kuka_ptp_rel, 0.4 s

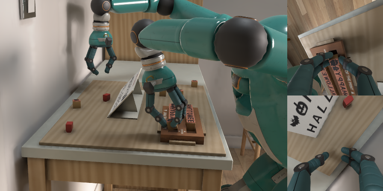R joints 135 71 -98 82 110 -87 11, 596 -261 87, -1 0 -100, 89 45 0, 30, tips 0 -24 145, 12 23 146, -12 23 146. L joints 123 76 -82 115 -63 95 37, 406 202 54, -30 4 -95, 83 -48 -28, 16, tips 0 17 146, 12 -13 146, -12 -19 147. Torso joints 321. Base. Camera 559 1097 382, -9 -96 -28, -100 8 3

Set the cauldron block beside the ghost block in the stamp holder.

R: PTP_REL {A1 -0.02, A2 -0.03, A3 0.00, A4 -0.06, A5 0.00, A6 0.00, A7 -0.03}
R: GRIP(30.5)
L: PTP_REL {A1 0.30, A2 4.62, A3 1.84, A4 9.14, A5 -6.83, A6 -5.91, A7 4.34}
L: GRIP(0.9)
